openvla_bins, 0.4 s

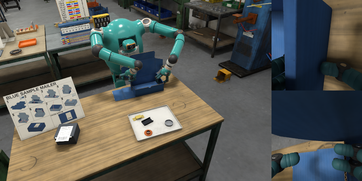R -84 -89 1519, -42 38 82, 91 11 41, 46, tips 0 -33 130, 12 32 131, -12 29 129. L 200 -59 1561, -38 79 49, 88 15 45, 9, tips 0 14 128, 12 -13 130, -12 -13 130. Base. Camera 1739, -7 -80 -59

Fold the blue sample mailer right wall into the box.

131 135 124 140 130 133 97 128 128 128 128 128 128 128 129 129 128 128 128 128 128 128 0 128 128 128 128 128 128 128 128 128 128 128 128
